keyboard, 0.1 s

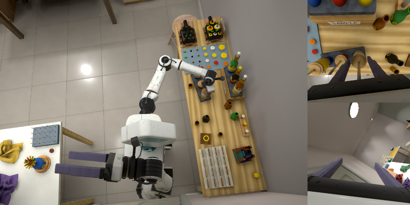R -329 671 62, -97 -24 8, -20 91 36, 128. L 224 1583 636, 0 100 0, 24 0 -97, 69. Base. Camera 1694, -10 94 33, 99 10 0

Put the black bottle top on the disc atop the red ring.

L> r5
